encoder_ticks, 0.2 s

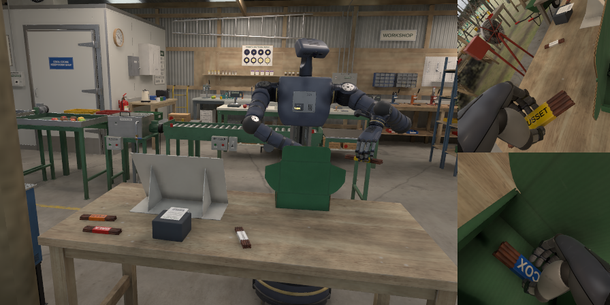R joints 64 9 -114 91 27 -77 98, 450 8 29, -5 -18 -98, 99 8 -7, 31, tips 15 24 124, 21 71 125, 4 70 125, -12 68 121, -27 67 109. L joints 51 50 -41 99 69 -74 -2, 575 243 284, -3 2 -100, -79 61 4, 28, tips 15 -25 124, 21 -68 126, 4 -67 125, -12 -66 121, -28 -66 110. Torso joints 820. Base. Camera 2018 -66 611, -96 -18 -23, -19 98 2
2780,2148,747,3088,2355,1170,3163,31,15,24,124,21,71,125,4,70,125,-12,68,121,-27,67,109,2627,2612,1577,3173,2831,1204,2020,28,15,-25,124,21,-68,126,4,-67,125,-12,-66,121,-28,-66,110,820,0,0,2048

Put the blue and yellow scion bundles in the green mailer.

2813,2163,767,3142,2383,1134,3154,37,15,21,125,21,73,125,4,73,125,-13,71,121,-27,70,109,2576,2641,1573,3317,2758,1194,2193,13,15,-35,121,21,-62,124,4,-65,124,-12,-64,121,-28,-66,110,819,0,0,2048
